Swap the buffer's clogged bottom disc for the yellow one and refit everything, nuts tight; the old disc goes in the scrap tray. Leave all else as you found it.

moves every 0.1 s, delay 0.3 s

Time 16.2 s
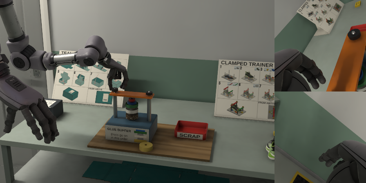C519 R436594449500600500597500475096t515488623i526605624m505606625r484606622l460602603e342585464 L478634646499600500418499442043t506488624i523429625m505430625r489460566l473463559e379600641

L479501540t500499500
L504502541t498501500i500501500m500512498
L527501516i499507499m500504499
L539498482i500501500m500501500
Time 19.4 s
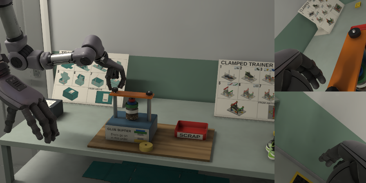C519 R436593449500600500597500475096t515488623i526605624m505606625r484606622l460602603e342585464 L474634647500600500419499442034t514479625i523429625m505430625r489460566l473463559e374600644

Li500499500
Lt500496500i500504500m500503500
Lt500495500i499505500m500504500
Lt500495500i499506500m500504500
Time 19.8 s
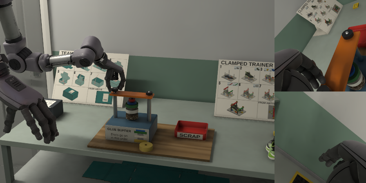C519 R437593449500600500597500475096t515488623i526605624m505606625r484606622l460602603e342585464 L474634646500600500419500442034t515478624i523429625m505429625r489460566l473463559e374600642

Lt500500499i499506500m500504500
Lt500501500i499506500m500504500
Li500501500m500504501
Lm500505500
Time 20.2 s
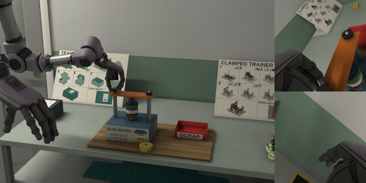C519 R437593449500600500597500475096t515488623i526605624m505606625r484606622l460602603e342585464 L474634646500600500419500442026t515475625i522435626m505433625r489460566l473463559e374600642

Lm500505500
Lt500497499i500503499m500501499
Lt501492499i500506499m500503499r500500499l500500499
Lt501489498i499507499m500504498r500500497l500500497
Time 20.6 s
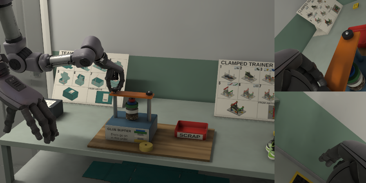C519 R437593449500600500597500475096t515488623i526605624m505606625r484606622l460602603e342585464 L474634646500600500419500442025t515477625i522435626m505437626r489460566l473463559e374600643

Lt501488498m500505498
L500499500t501488497i499507498m500505498r500500497
L500497500r500500497l500500498
L500496500l500500498
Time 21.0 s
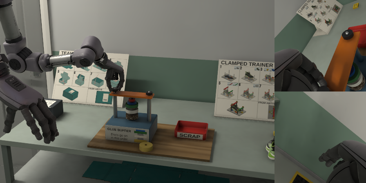C519 R437593449500600500597500475096t515488623i526605624m505606625r484606622l460602603e342585464 L474634646500600500419500442023t515475625i522437626m505438625r489460564l473463557e374600643

Lr500500497l500500498
Lr500500497l500499498
hold
Lr500499497l500499498
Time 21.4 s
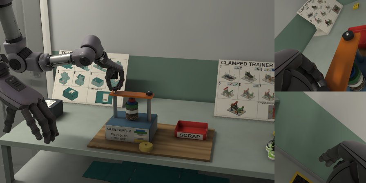C519 R437593449500600500597500475096t515488623i526605624m505606625r484606622l460602603e342585464 L474633646500600500419500442022t515475624i522437626m505438625r489460561l473463555e374600643

hold
L500495500
L500487500r500499499l500499499
L495482500500501500500
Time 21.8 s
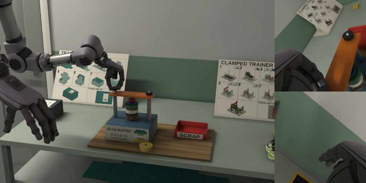C519 R437593449500600500597500475096t515488623i526605624m505606625r484606622l460602603e342585464 L474633646500600500419500442022t514475624i522437626m505438625r488459557l473462553e374600643

L487482501500502500500
L473491503501503500500
L461506503500503500500
L453519503500504500500i499508498m500505498r500499500l500499499
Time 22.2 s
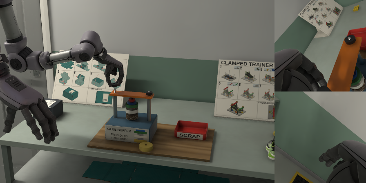C519 R437593449500600500597500475096t515488623i526605624m505606625r484606622l460602603e342585464 L472626646500600500418500443022t515475624i522437626m505438625r488458556l472461552e373600645

L450526504500504500500
L451530504500505500500i499507498
L452533503499505500500
L453535503500505501500
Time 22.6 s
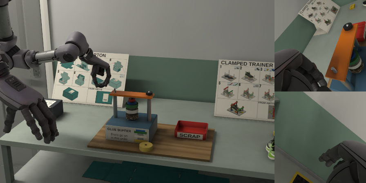C519 R437593449500600500597500475096t515488623i526605624m505606625r484606622l460602603e342585464 L452633647500600501415501448022t514475624i522437626m505438625r488457556l472460551e354598650

L455537503500504500500
L456538503500504500500
L456540504499505500500
L459542504499505500500
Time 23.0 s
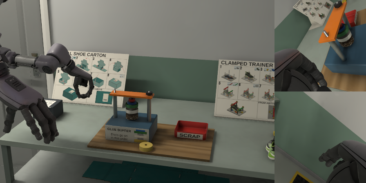C519 R437593449500600500597500475096t515488623i526605624m505606625r484606622l460602603e342585464 L433648648500600501411500454022t514475624i522437626m505438625r488457556l472460551e333591652

L462543503500505500500
L465546502500504500500
L471547502500504500500
L480543502500504500500
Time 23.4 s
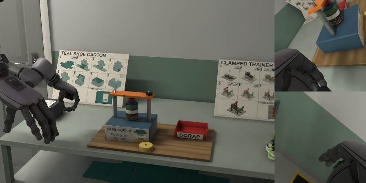C519 R437593449500600500597500475096t515488623i526605624m505606625r484606622l460602603e342585464 L416665650500600501408500460022t514475624i522437626m505438625r488457556l472460551e321584651

L489536501t502487497i499508497
L496527500499502500500t502485497i499509497m500506498
L499521500t502484496i499510497m500507497
L500513501t502485496i499509497m500506497
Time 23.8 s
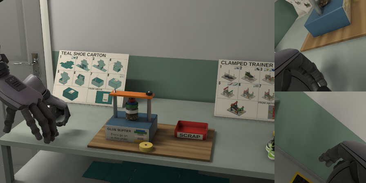C519 R437593449500600500597500475096t515488623i526605624m505606625r484606622l460602603e342585464 L409681650500600501407500464022t514475624i522437626m505438625r488457556l472460551e321585649

L500506501t501489498i499507498m500504499
Lm500504499
L500500500
Lt502486497i499508498m500505498
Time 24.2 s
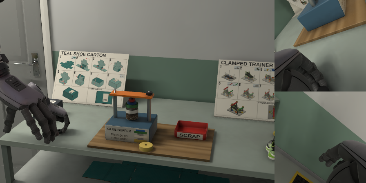C519 R437593449500600500597500475096t515488623i526605624m505606625r484606622l460602603e342585464 L409687650500600500406500465022t514475624i522437626m505438625r488457556l472460551e324587649

Lt501493499i500504499m500502499
Lt501500500i500500499m500501500
Lt500501500i500499500m500499500
Lt500501500m500499500
Lt500501500i500499500m500499500
Li500499500m500498500
Lt500505500i500495500m500495500
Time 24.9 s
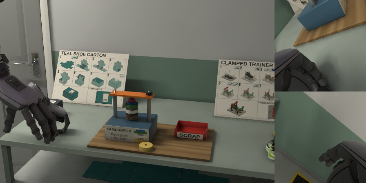C519 R437593449500600500597500475096t515488623i526605624m505606625r484606622l460602603e342585464 L409687650500600500406500465025t514477625i522436626m505437626r488457556l472460551e324587649

Li501492500m500491500r500502504l500501504
Lt501503500m500493500r500503506l501503505
Lt501499500i500496500r500503507l501502506
Lr500501506l500501505
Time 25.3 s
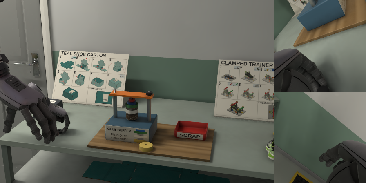C519 R437593449500600500597500475096t515488623i526605624m505606625r484606622l460602603e342585464 L408687650500600500406500465031t514479625i522433626m505434626r488457556l472460551e324587649

Lt500497500
L500495500l500500502
L500486500r500500501l500500501
L502472500500502500500r500500501
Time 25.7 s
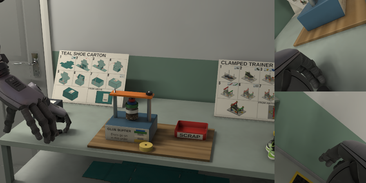C519 R437593449500600500597500475096t515488623i526605624m505606625r484606622l460602603e342585464 L409687650500600500406500465037t515480625i523428626m505428626r489460564l473462558e324587649

L506460499500506500500
L515450499501510500500
L525445497501512500500
L534445495500513500500
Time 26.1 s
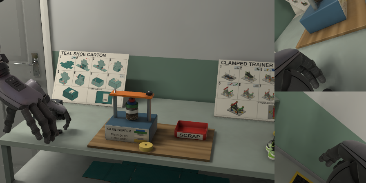C519 R437593449500600500597500475096t515488623i526605624m505606625r484606622l460602603e342585464 L410676650500600500405500468035t515478625i523428626m505428626r489460566l473462559e319583651

L541446493500514500500
L545451493500514500500
L548454493500513500500
L552456493500513500500
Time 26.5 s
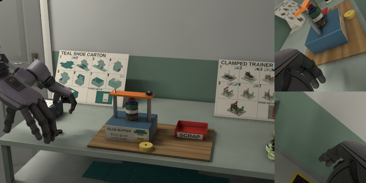C519 R437593449500600500597500475096t515488623i526605624m505606625r484606622l460602603e342585464 L420656649500600500401500484035t515478625i523428626m505428626r489460566l473462559e323580662

L554460492500513500500
L555463492500514500500
L557465492500514500500
L558468492500513500500
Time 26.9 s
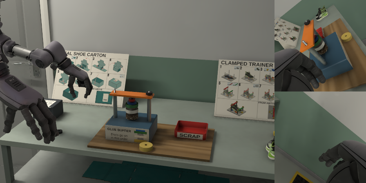C519 R437593449500600500597500475096t515488623i526605624m505606625r484606622l460602603e342585464 L440638646500600500400500503035t515478625i523428626m505428626r489460566l473462559e342582675

L560471491500513500500
L562474491500513500500
L563478491500513500500
L565485490500513500500
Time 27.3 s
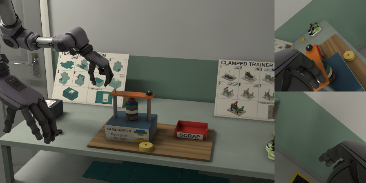C519 R437593449500600500597500475096t515488623i526605624m505606625r484606622l460602603e342585464 L467622642500600501403499525035t515478625i523428626m505428626r489460566l473462559e369584678

L566491489500513499500
L562503490500513499500
L555519492500513499500
L539532494500511499500
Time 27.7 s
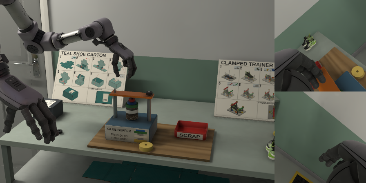C519 R437593449500600500597500475096t515488623i526605624m505606625r484606622l460602603e342585464 L490616639499600500409499541035t515478625i523428626m505428626r489460566l473462559e396588663

L521539497500508499500
L508538499501505499500
L502530501501502499500
L500519501
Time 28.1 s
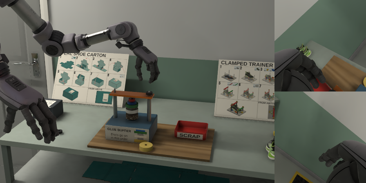C519 R437593449500600500597500475096t515488623i526605624m505606625r484606622l460602603e342585464 L511624636499600499417500556035t515478625i523428626m505428626r489460566l473462559e413585650

hold
hold
hold
Lt500497500i500503500m500502500
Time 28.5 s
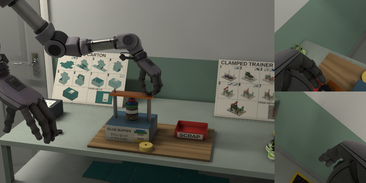C519 R437593449500600500597500475096t515488623i526605624m505606625r484606622l460602603e342585464 L512635636500600500419500559035t515478625i523428626m505428626r489460566l473462559e413585647

Lt500494500i499506500m500506500
hold
Lt500494500i499506500m500506500
Lt500499500i499507500m500506500
Li500502500m500506500
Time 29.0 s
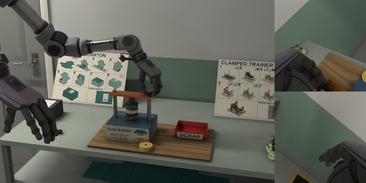C519 R437593449500600500597500475096t515488623i526605624m505606625r484606622l460602603e342585464 L512635636500600500419500559026t515474625i522432626m505433626r489460566l473462559e413585648

Li500501499m500506499
Lt501486496i499508497m500505497r500500499
Lt502475492i499514496m500509495r500500497l500500497
Lt503473491i499515496m500510495
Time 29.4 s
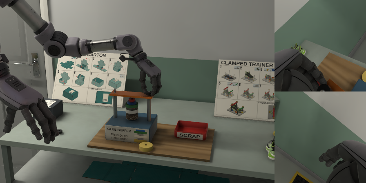C519 R437593449500600500597500475096t515488623i526605624m505606625r484606622l460602603e342585464 L512635636500600500419500559023t515474625i522434626m505438626r489460566l473462559e413585647

L500500500500496500500t502476492m500509496r500500497
L500500500500477500500t503476492m500510496r500500497l500500498
L500500500500456500500t503475491i499515495l500500498
L500500500500445500500t504473490i499516495m500511495r500500497l500500498
L500500500501443500500t505471489i499517494m500512494r500499497l500499498
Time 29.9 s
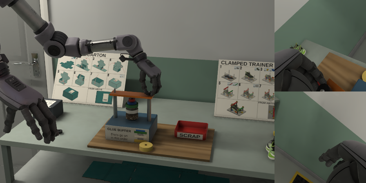C519 R437593449500600500597500475096t515488623i526605624m505606625r484606622l460602603e342585464 L512635636500600500412500548020t514471624i522435626m505438625r489460562l473462556e411587646

L500500500501442500500t506468488i498518494m500513494l500499498
L501500500501446500500r500499497l500499498
L501500499501464499500r500499498l500499498
L501500499501485499500t507468487r500499498
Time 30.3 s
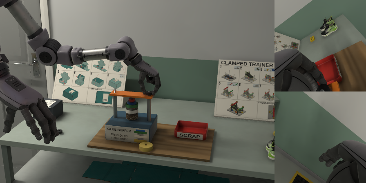C519 R437593449500600500597500475096t515488623i526605624m505606625r484606622l460602603e342585464 L511635636499600499402499481019t513471624i522435626m505438625r488459559l473462554e407592632

L501500500501497500500
hold
hold
L500500500
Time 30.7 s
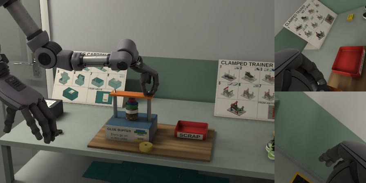C519 R437593449500600500597500475096t515488623i526605624m505606625r484606622l460602603e342585464 L511635636500600500418500442019t513472624i522436626m505439625r488458556l472460551e409591626

hold
L501500500
hold
L500500500
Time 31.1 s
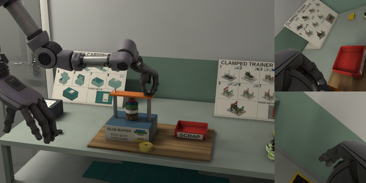C519 R437593449500600500597500475096t515488623i526605624m505606625r484606622l460602603e342585464 L511635636500600500419500442019t514471624i522436626m505439625r488458556l472460551e409591625

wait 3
Lt507470488m500512495r500499500l500499499
Lt503485496i499509498m500506498
Lt499500500i500500501m500501500r500501500l500501500
Lt499500500i500499500m500499500r500501500l500501501
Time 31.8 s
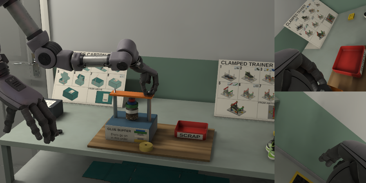C519 R437593449500600500597500475096t515488623i526605624m505606625r484606622l460602603e342585464 L511635636500600500418500442019t514471624i522435626m505439625r488458556l472460551e409591625

Lt500501500
Li500499499m500499499
Lt500501499i500499499m500498499
Lt500504499i500495499m500494499r500500501l500500501
Lt501506499i501494499m500491500r500501505l500501504
Lt501504500i500496500m500493501l500502505
Lt501501500m500497501r500501506l500502505
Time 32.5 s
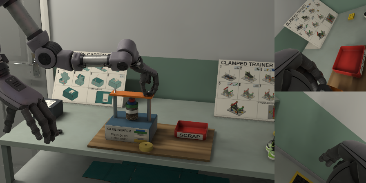C519 R437593449500600500597500475096t515488623i526605624m505606625r484606622l460602603e342585464 L511635636500600500418500442025t514474624i522433626m505436624r488458556l472461552e409591625

L491499502r500501505l500501504
L478498505i500501500r500501504
L486499513r500500503l500500502
L511500522
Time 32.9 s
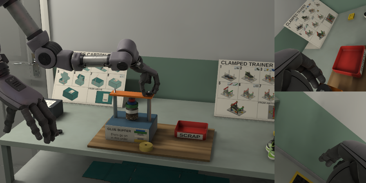C519 R437593449500600500597500475096t515488623i526605624m505606625r484606622l460602603e342585464 L510635636500600500418500442035t515478624i523428625m505428625r489460563l473463558e408592626

L533499509i500505499
L538498481i500501500
L516500460
L491499456t511493501
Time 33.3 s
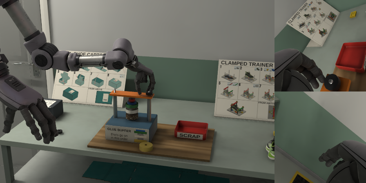C519 R436593449500600500597500475096t515488623i526605624m505606625r484606622l460602603e342585464 L510635642500600500418500442034t515478624i523428625m505429625r489460566l473463559e410591629

L472499483t512487501
L463502521t503496500
L481501540t500499500
L507504539t498501500m500512498
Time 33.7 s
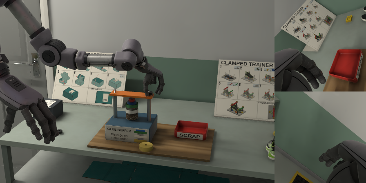C519 R437593448500600500597500475096t515488623i526605624m505606625r484606622l460602603e342585464 L512634629501600500418501443035t516478624i523429625m505426626r489460566l473463559e409591621

L528502513i499507499m500504499
L537498480i500502500m500501500
L517500460m500499500
L491498457t512494500i500499500
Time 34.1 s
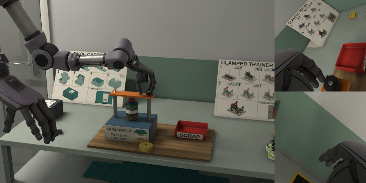C519 R436594449500600500597500475096t515488623i526605624m505606625r484606622l460602603e342585464 L510635643500600500418500442033t515477624i523428625m505429625r489460566l473463559e410591630

L472499483t512487500
L463502521t503496500
L481501540t500499500
L506503540t498501500m500512498
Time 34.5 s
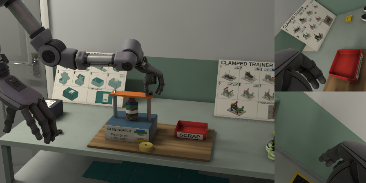C519 R437593449500600500597500475096t515488623i526605624m505606625r484606622l460602603e342585464 L512634629501600500418501443035t516478624i523429625m505426626r489460566l473463559e409591621

L528502513i499507499m500504499
L537498479t499501500i500502500m500501500
L516499460
L491498456t511494500m500499500
